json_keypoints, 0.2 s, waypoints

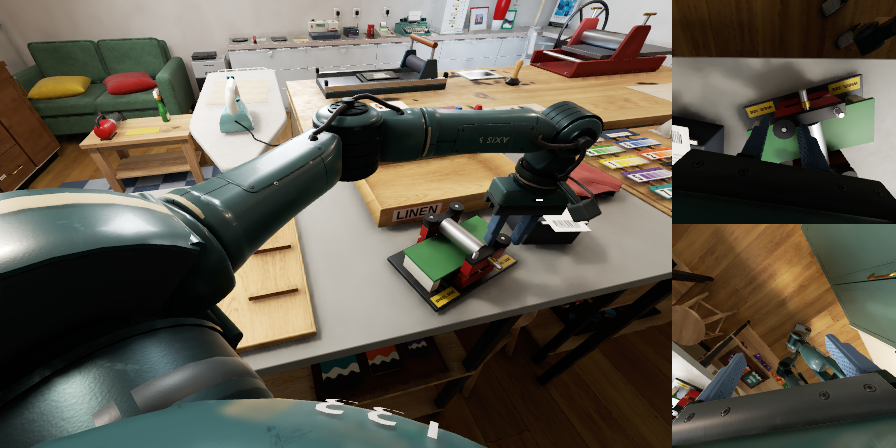R 319 -362 1094, -2 0 -100, -85 -53 1, 110. L 580 67 948, 0 1 -100, -67 74 0, 39. Base. Head 41 42. Camera 92 55 1320, 56 49 -67, 66 -75 0
{"right": {"points": [320.3, -361.3, 1213.5, 373.8, -327.6, 1092.5, 263.3, -396.1, 1094.5]}, "left": {"points": [579.7, 66.3, 1068.1, 560.6, 88.9, 948.2, 599.8, 45.1, 948.1]}, "base": [0.0, 0.0, 0.000], "head": [0.721, 0.735]}

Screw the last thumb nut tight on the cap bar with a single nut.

{"right": {"points": [320.3, -361.2, 1213.3, 373.7, -327.4, 1092.4, 263.3, -395.9, 1094.3]}, "left": {"points": [579.8, 66.3, 1069.6, 560.6, 89.0, 949.7, 599.7, 45.1, 949.5]}}
